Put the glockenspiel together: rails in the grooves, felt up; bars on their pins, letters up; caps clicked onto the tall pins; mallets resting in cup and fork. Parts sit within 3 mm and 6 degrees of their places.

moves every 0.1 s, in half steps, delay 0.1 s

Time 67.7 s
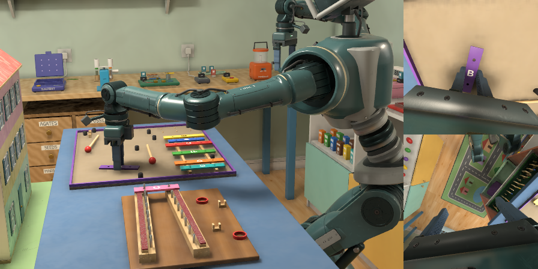C515 R573571740501600500447500415110e640528769 L438624617499600500508500600025e499571572

L500460500
L506432492
L512410475500496500500
L526414446500492500500
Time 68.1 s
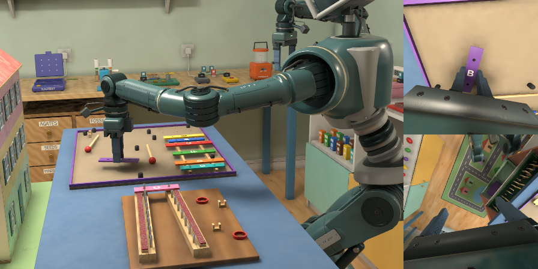C515 R572571740501600500447500415110e640528769 L439613616499600499508501600025e499567570

L542440413500490500500
L551470391500488500500
L555490383501486497500
L556498383501486497500
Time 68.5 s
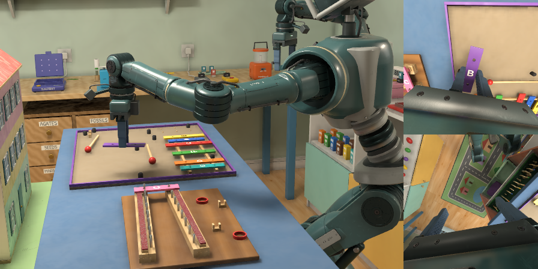C515 R572571740501600500447500415110e640529769 L446602600498600499501501600025e507564557

L556500381500484500500
L556500381500484500500
L556502383500486500500
L554502388500488500500
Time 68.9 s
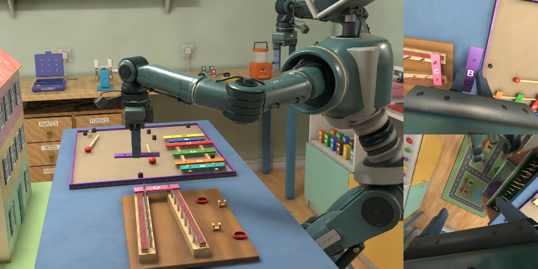C515 R573571740501600500447500415110e640529769 L460602571499600500488500599025e530557535

L548502394500490500500
L540508410500492500500e564486471
L534516427500494500500e550494480
L525522449498496501500e534494488
